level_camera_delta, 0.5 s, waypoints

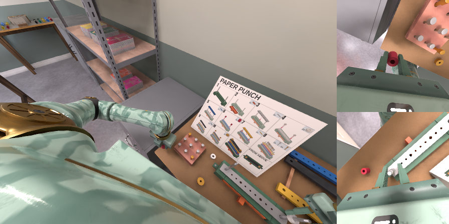R 439 537 -52, -45 89 -11, -24 0 97, 27. L -23 545 221, 1 100 0, 85 -1 -53, 27. Base. Camera 654, 0 78 62, 100 0 0

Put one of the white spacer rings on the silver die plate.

R500548500500500499493 L500500500500500500492 B500500500
